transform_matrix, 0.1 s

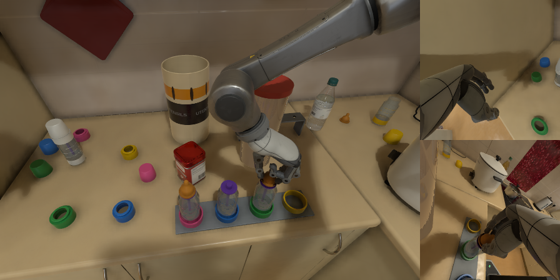R 420 -197 157, 0 0 -100, -34 -94 0, 23, tips 15 29 135, 26 68 136, 7 69 136, -11 44 70. L 431 426 283, 0 0 -100, -26 -97 0, 46, tips 13 -20 134, 26 -82 136, 7 -82 136, -11 -43 71. Base. Head -8 42. Camera 138 -10 546, 73 -10 -67, -14 -99 0
right matrix: 0.940 -0.340 0.000 0.420 -0.340 -0.940 0.004 -0.197 -0.001 -0.004 -1.000 0.157; gripper: 0.023; thumb: 0.015 0.029 0.135; index: 0.026 0.068 0.136; middle: 0.007 0.069 0.136; ring: -0.011 0.044 0.070
left matrix: 0.965 -0.261 0.001 0.431 -0.261 -0.965 -0.002 0.426 0.001 0.002 -1.000 0.283; gripper: 0.046; thumb: 0.013 -0.020 0.134; index: 0.026 -0.082 0.136; middle: 0.007 -0.082 0.136; ring: -0.011 -0.043 0.071
base: 0.000 0.000 0.000
head: -0.137 0.734

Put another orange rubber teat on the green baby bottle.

right matrix: 0.941 -0.339 0.001 0.420 -0.339 -0.941 0.005 -0.197 -0.001 -0.005 -1.000 0.150; gripper: 0.019; thumb: 0.015 0.032 0.134; index: 0.026 0.066 0.135; middle: 0.007 0.068 0.135
left matrix: 0.965 -0.261 0.001 0.431 -0.261 -0.965 -0.001 0.426 0.001 0.001 -1.000 0.283; thumb: 0.014 -0.019 0.134; index: 0.026 -0.082 0.135; middle: 0.006 -0.082 0.136
head: -0.135 0.731
